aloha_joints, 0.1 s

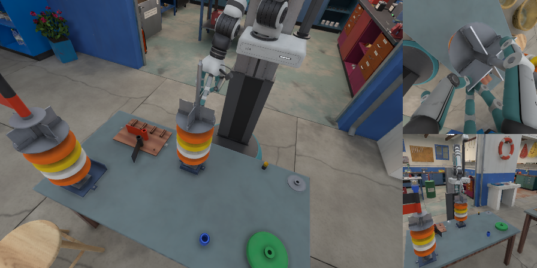R joints 16 17 127 -12 19 88, 521 -145 453, 27 -14 -95, -7 -99 13, 2, tips 0 -6 145, 89 -29 145, 7 8 147, -6 8 147, -95 -31 143. Torso joints 842. Base. Camera 1145 51 913, -65 -19 -74, -37 93 8
[0.271, 0.290, 2.223, -0.206, 0.332, 1.536, 0.01, 0.000, -0.006, 0.145, 0.089, -0.029, 0.145, 0.007, 0.008, 0.147, -0.006, 0.008, 0.147, -0.095, -0.031, 0.143, 0.842, 0.000, 0.000, 0.000]

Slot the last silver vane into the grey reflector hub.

[0.260, 0.301, 2.226, -0.278, 0.320, 1.611, 0.00, 0.000, 0.001, 0.140, 0.090, -0.029, 0.145, 0.001, 0.001, 0.143, 0.002, 0.001, 0.141, -0.100, -0.032, 0.140, 0.842, 0.000, 0.000, 0.000]
